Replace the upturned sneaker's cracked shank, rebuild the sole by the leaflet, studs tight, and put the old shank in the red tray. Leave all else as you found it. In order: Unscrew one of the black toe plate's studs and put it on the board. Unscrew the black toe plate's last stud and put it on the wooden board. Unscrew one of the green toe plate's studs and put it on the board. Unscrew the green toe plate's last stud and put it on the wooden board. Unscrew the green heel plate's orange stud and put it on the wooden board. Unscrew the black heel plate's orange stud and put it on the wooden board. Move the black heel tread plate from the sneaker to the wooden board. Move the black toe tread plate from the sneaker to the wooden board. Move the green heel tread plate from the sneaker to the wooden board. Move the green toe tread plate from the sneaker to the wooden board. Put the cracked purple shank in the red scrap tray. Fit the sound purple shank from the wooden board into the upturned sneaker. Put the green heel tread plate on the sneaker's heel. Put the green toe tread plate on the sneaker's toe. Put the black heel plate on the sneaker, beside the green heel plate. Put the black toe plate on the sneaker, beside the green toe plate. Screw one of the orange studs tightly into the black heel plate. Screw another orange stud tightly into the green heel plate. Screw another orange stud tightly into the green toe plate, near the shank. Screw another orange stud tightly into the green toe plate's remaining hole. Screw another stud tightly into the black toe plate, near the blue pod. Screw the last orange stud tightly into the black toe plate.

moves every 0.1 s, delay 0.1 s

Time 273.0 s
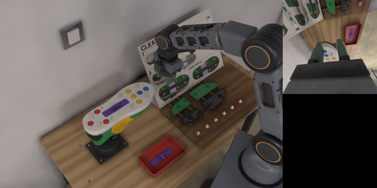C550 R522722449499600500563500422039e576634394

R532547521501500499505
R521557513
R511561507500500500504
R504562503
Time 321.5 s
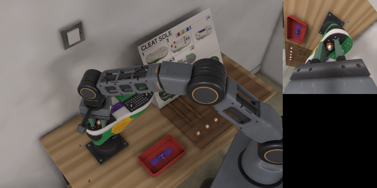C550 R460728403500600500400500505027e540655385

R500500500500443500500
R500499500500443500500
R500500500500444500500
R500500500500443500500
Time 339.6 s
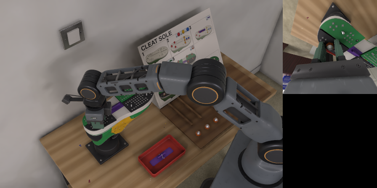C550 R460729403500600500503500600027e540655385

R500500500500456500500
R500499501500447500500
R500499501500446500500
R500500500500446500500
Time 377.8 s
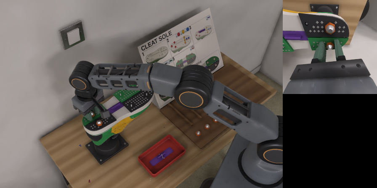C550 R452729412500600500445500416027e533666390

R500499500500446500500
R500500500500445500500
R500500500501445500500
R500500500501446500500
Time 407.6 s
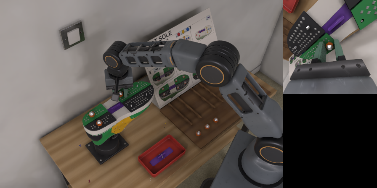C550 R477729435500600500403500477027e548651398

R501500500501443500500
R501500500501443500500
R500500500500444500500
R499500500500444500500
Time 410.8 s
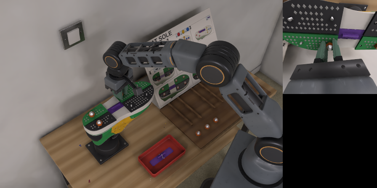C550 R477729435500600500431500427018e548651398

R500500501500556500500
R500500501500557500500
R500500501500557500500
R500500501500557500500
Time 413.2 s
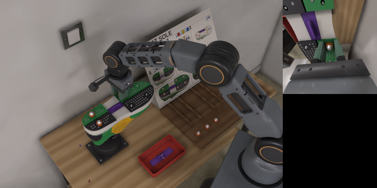C550 R477729435500600500423500564027e548651398

R500500500500446500500
R500500500500446500500
R500500500500446500500
R500500500500446500500
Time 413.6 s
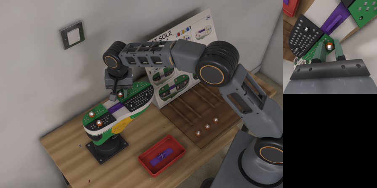C550 R477729435500600500401500485027e548651398

R500500500500446500500
R500500500500446500500
R501500500500446500500
R501500500500446500500
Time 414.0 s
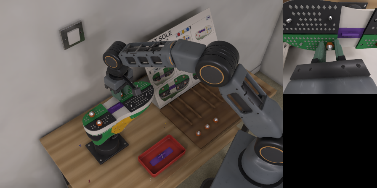C550 R477729435500600500445500417027e548651398

R500499500501446500500
R499499500501445500500
R500500500500445500500
R500500500500450500500
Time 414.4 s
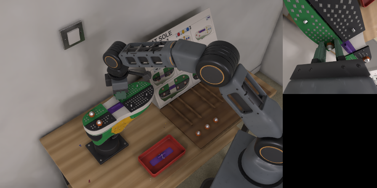C550 R477729435500600500525500403027e548651398

R500500500500469500500
hold
hold
hold
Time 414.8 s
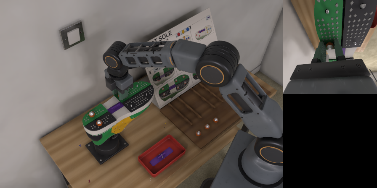C550 R477729435500600500568500427027e548651398

R500500500500500500473
hold
hold
hold
hold
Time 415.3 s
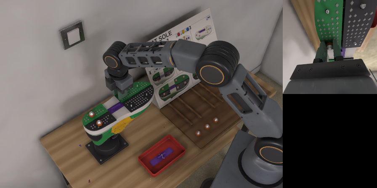C550 R477729435500600500568500427018e548651398

hold
R500500501500513500500
R500500501500536500500
R500500500500551500500
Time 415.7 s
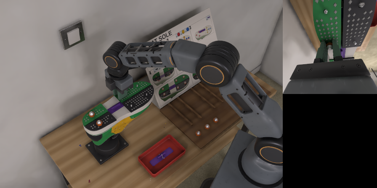C550 R477729435500600500562500421018e548651398

R500500500500555500500
R500500500500555500500
R500500500500556500500
R500500500500556500500
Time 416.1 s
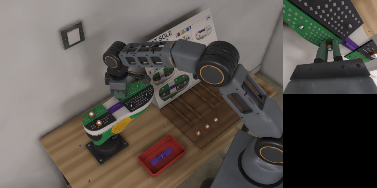C550 R477729435500600500485500401018e548651398

R500500500500556500500
R500500500500556500500
R500500500500555501500
R500500500500556500500
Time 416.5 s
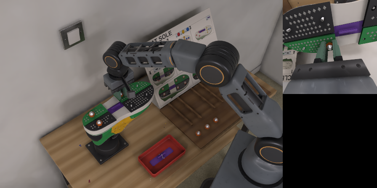C550 R477729435500600500415500447018e548651398

R500500500500556500500
R500500500500555500500
R500500500500556500500
R500500500500556501500
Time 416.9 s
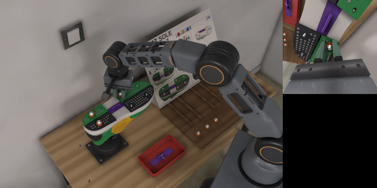C550 R477729435500600500404500530018e548651398

R500500500500555501500
R500500500500556500500
R500500500500556500500
R500500500500543500500
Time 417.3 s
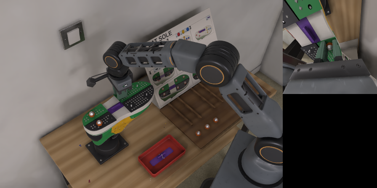C550 R477729435500600500460500592018e548651398

R500500500500521500500
hold
hold
R500500500500501500512
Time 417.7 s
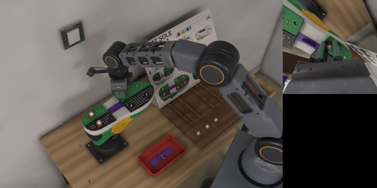C550 R477729435500600500498500600018e548651398

hold
hold
hold
hold
hold
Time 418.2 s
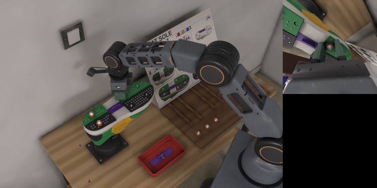C550 R477729435500600500498500600030e548651398

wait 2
R500488500500490500500
R504478499500479500500
R519478493500467500500
R536484488500456500500
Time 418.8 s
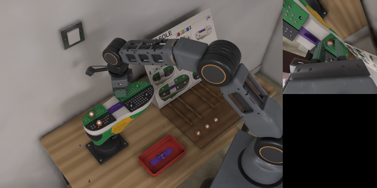C550 R477724435500600500483500599030e550649397

R550491484500451500500
R557498481500450500500
R557502482500449500500
R556504484500449499503
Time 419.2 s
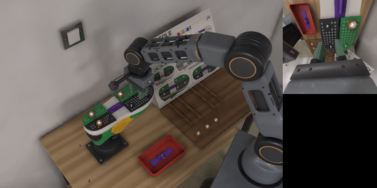C550 R498720428499600500422499563030e566636389

R554509488500449499500
R552514493500450499500
R551520499500449499500
R549526504500449499500
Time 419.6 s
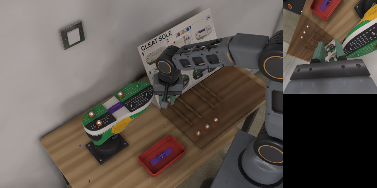C550 R521723422499600500401499489030e583629382

R547531508500450499500
R546536513501449499500
R544540517501449499500
R543542519500450499500
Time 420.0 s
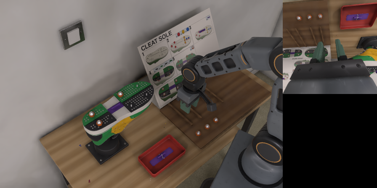C550 R543737425499600500437500422033e587629382

R542543520500449499500
R541543520501449500500
R540542520501451500500
R538539519501455499500
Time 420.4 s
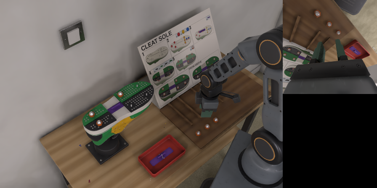C550 R561755433499600499510499401033e584632396

R529530515501464499500
R520520510501476499500
R510510505501488500500
R503503502
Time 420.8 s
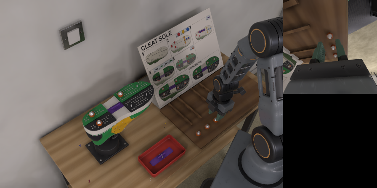C550 R574769439500600500561500420033e584639411

hold
R500500500500500499500
hold
hold
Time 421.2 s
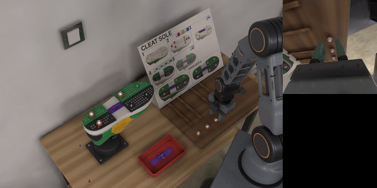C550 R575770440500600500563500423033e585640412

R500511500
R500522500
R500521501
R500515501
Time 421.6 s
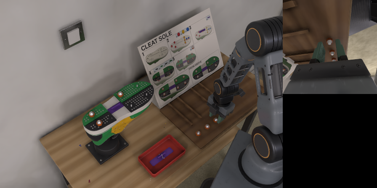C550 R575774440500600500563500423033e583643416

R500508500
hold
hold
R500499500500500500467
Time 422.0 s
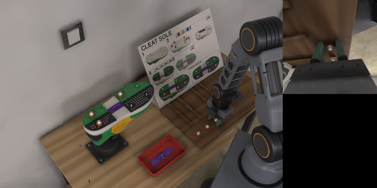C550 R575779440500600500563500422033e582646420

hold
R500500500
hold
hold
hold
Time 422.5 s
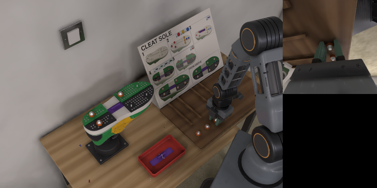C550 R575778440500600500563500422020e582646420

hold
hold
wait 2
R500489500500496500500
R498477500500491500500
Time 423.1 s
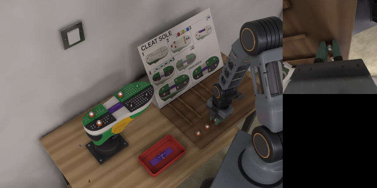C550 R575778440500600500564500423018e582646420

R489468500500485500500
R477462501500481500500
R467459502500478500500
R460457502500476500500
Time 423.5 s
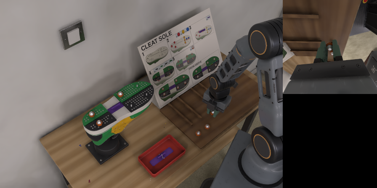C550 R568763440500600500581500441018e583638407

R457457503499476500500
R457456503499476501500
R457457503499477501500
R456458503500478500500
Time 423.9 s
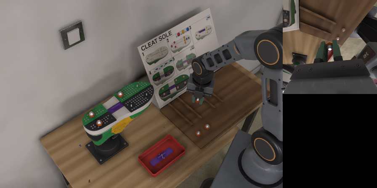C550 R550743442500600500597500474018e583632394

R454460503500478500500
R452462503499477501500
R449467503499476501500
R446473504500474500500
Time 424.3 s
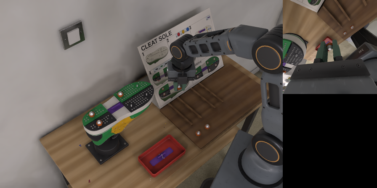C550 R529726443500600500600500509018e580632390

R442482504500472500500
R441491504500471501500
R443500504500473501500
R450507503500476500500
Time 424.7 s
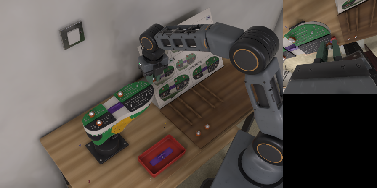C550 R504719445500600500587500550018e568637395

R469515502500482501500
R488519502500488501500
R498513501500494501500
R499505500
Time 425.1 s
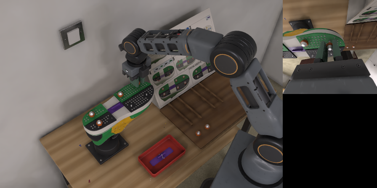C550 R493725446500600500572500570018e558645400

hold
hold
R500502501
R500504500
R500506500
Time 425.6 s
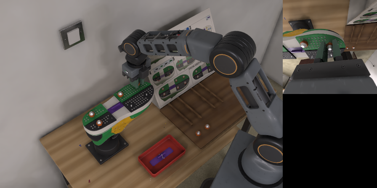C550 R492726446500600500572500570018e557645400

R501507500
hold
R500502500
hold
hold
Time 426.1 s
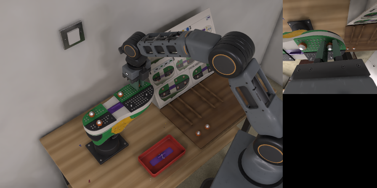C550 R492728446500600500572500570018e557646401

R500502500500523500500
R500502500500547500500
R500502500500554500500
R500502500500555500500
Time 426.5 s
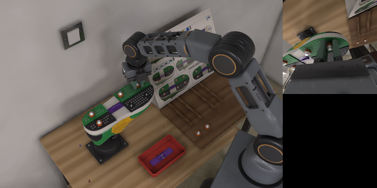C550 R492728446500600500595500531018e557646401

R500502500500556500500
R500502500499556500500
R500502500499555500500
R499502500500556500500
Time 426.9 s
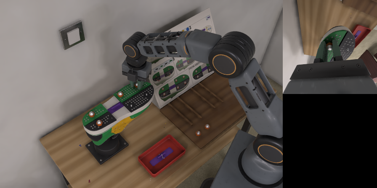C550 R493728446500600500587500450018e557646401

R499502500500556500500
R499502500499555501500
R499502500499555501500
R499502500500556500500
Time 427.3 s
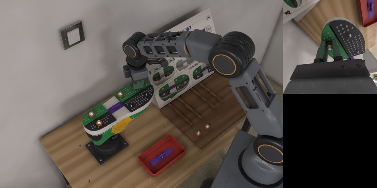C550 R493728446500600500520500402018e557646401

R499502500500556500500
R499502501499555501500
R499502501500555501500
R499502501500556500500
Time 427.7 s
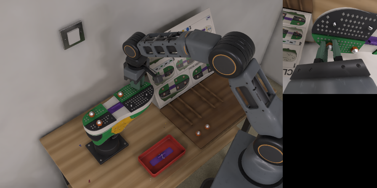C550 R493728446500600500440500420018e557646401

R499502501500556500500
R499502501500556501500
R499502501500555501500
R499502501500555500500
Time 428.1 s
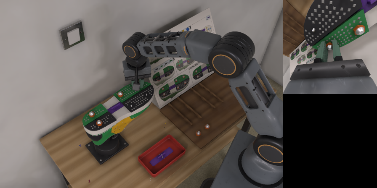C550 R492728446500600500400500492018e557646401

R500502501500556501500
R500502501500556501500
R500502501500556500500
R500502501500555501500
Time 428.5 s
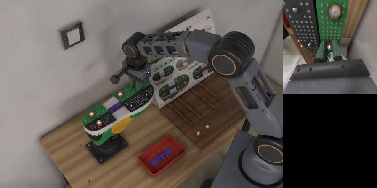C550 R492728446500600500428500570018e557646401

R500502501500555501500
R500502501500556500500
R500502501500556500500
R500502500500552500510
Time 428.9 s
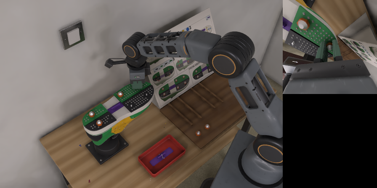C550 R492728446500600500504500600018e557646401

R500502500500532500509
R500502500500511500500
hold
R500499500500496500500
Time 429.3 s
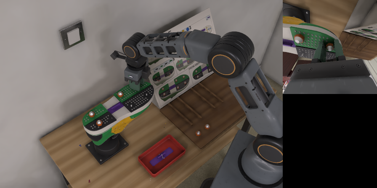C550 R492729446500600500542500591027e557646401

R500499500500476500500
R500499501500454500500
R500500501500445500500
R500500500500444500500
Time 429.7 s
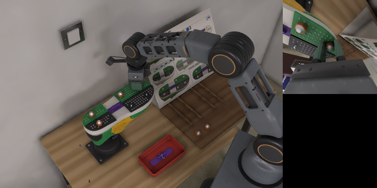C550 R492729446500600500496500600027e557646401

R500500500500443500500
R500500500500443500500
R500500500500444500500
R500500500500444500500
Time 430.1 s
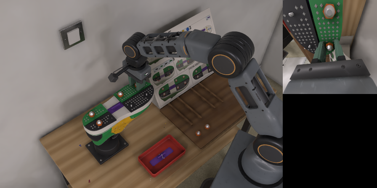C550 R492729446500600500421500561027e557646401

R500499500500443500500
R500499500500443500500
R500500500500444500500
R500500500500444500500
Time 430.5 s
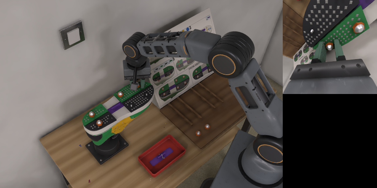C550 R492728446500600500402500479027e557646401

R500500500500443500500
R500500500500443500500
R500500500500444500500
R500500500501443500500
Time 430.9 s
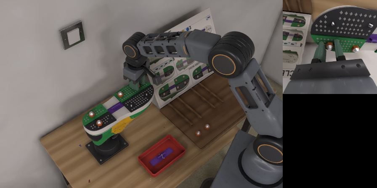C550 R492728446500600500453500412027e557646401

R500500500501443500500
R500500500500444500500
R500500500500444500500
R500500500500443500500
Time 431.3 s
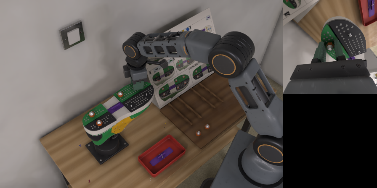C550 R492728446500600500538500407027e557646401

R500499500500443500500
R500499500501444500500
R500500500501444500500
R500500500500447500473
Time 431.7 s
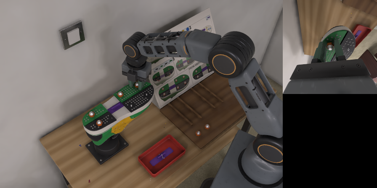C550 R492728446500600500595500469027e557646401

R500500500500467500500
R500500500500489500500
hold
hold
